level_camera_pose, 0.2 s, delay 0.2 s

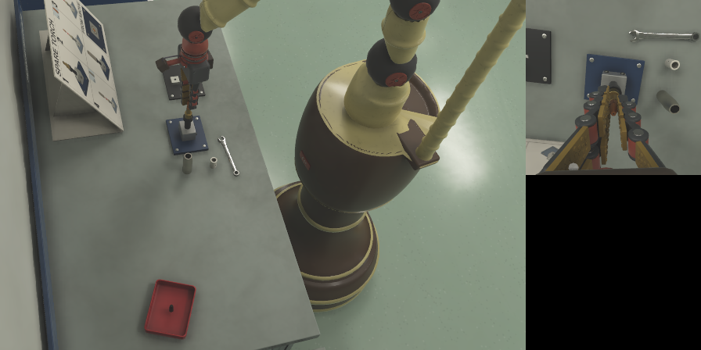R -9 1274 1022, 1 100 0, 42 0 -91, 8. Base. Camera 1432, 12 84 53, 99 -14 0
R498818505501600500542500409008 B500500500

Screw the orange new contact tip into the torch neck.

R498819505501600500532500405022
